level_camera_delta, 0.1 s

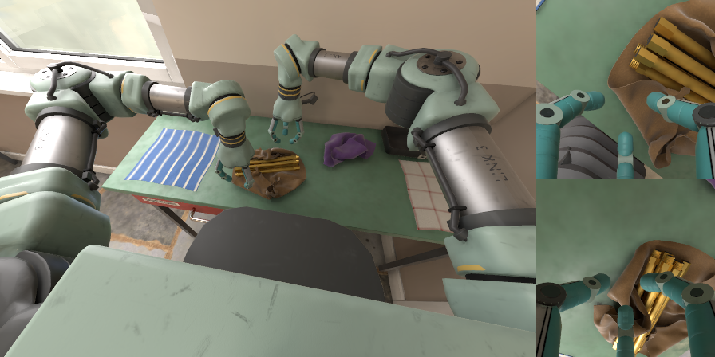R 59 432 460, 1 100 -5, -8 -5 -100, 36, tips 0 -27 146, 23 13 146, -22 13 147. L -84 449 308, -1 100 -3, 38 3 92, 51, tips 0 34 146, 29 -16 147, -29 -17 147. Base. Head 10 56. Camera 1246, 0 83 56, 100 0 0

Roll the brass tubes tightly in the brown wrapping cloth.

R491505501503506500501t500501500i500500500m500500500 L517500506499524501499t500500500i500500500m500500500
